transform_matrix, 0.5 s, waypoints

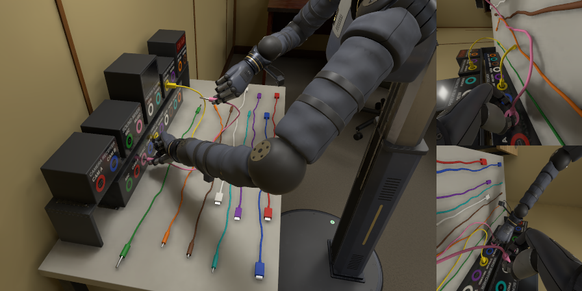R 430 -4 190, 79 0 -62, 0 100 0, 3, tips 13 34 124, 16 58 126, 7 45 64, -10 43 57, -21 42 52. L 596 147 50, 80 3 -60, -4 100 0, 4, tips 13 -33 124, 18 -60 126, 7 -45 63, -10 -43 56, -22 -42 51. Base. Camera 265 830 673, 15 -77 -61, -98 -19 0
right matrix: -0.615 -0.003 0.788 0.430 0.000 1.000 0.004 -0.004 -0.788 0.002 -0.615 0.190; gripper: 0.003; thumb: 0.013 0.034 0.124; index: 0.016 0.058 0.126; middle: 0.007 0.045 0.064; ring: -0.010 0.043 0.057; little: -0.021 0.042 0.052
left matrix: -0.601 -0.037 0.798 0.596 -0.022 0.999 0.030 0.147 -0.799 0.000 -0.601 0.050; gripper: 0.004; thumb: 0.013 -0.033 0.124; index: 0.018 -0.060 0.126; middle: 0.007 -0.045 0.063; ring: -0.010 -0.043 0.056; little: -0.022 -0.042 0.051
base: 0.000 0.000 0.000

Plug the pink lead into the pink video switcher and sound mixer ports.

right matrix: -0.615 -0.003 0.788 0.430 0.000 1.000 0.003 -0.004 -0.788 0.002 -0.615 0.190; gripper: 0.000; thumb: 0.015 0.042 0.121; index: 0.017 0.049 0.123
left matrix: -0.648 -0.006 0.762 0.574 -0.001 1.000 0.007 0.146 -0.762 0.004 -0.648 0.048; gripper: 0.011; thumb: 0.014 -0.028 0.124; index: 0.016 -0.065 0.126; middle: 0.007 -0.045 0.070; ring: -0.010 -0.041 0.061; little: -0.021 -0.040 0.057
